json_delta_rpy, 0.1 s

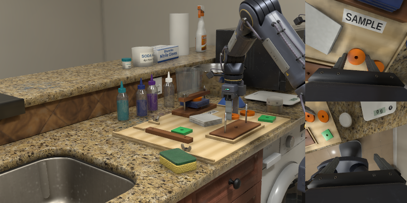R 314 -140 1125, 0 0 -100, 0 -100 0, 110. L 492 101 937, 0 0 -100, 36 -93 0, 58. Base. Camera -446 1192 1347, 77 -59 -24, -61 -79 -2

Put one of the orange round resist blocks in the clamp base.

{"left": {"position": {"x": -0.4, "y": 0.0, "z": -0.5}, "rotation": {"roll": 0.0, "pitch": 0.2, "yaw": 0.0}, "grip": 0.41}}
